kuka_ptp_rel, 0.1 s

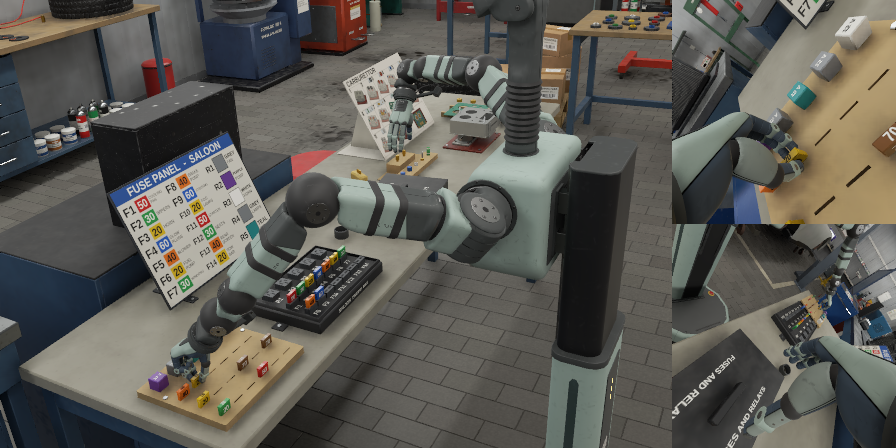R joints 124 40 11 45 4 -96 -125, 519 -426 196, 0 0 -100, -14 99 0, 81, tips 13 -10 103, 18 89 104, 3 90 105, -11 90 102. L joints 125 40 -16 83 -18 -5 -37, 535 485 18, 0 0 -100, -100 -2 0, 9, tips 13 -27 104, 20 -50 105, 6 -49 105, -8 -34 55. Torso joints 720. Base. Camera -356 1321 920, 48 -75 -44, -86 -51 -6

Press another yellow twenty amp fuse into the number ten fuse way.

L: PTP_REL {A1 0.25, A2 -0.01, A3 -0.14, A4 0.04, A5 0.01, A6 -0.15, A7 -0.01}
L: GRIP(2.5)
L: SET_thumb({thumb_x 0.0, thumb_y -1.5, thumb_z 0.0})
L: SET_index({index_x 0.0, index_y 1.6, index_z 0.1})
L: SET_middle({middle_x 0.0, middle_y 1.6, middle_z 0.1})
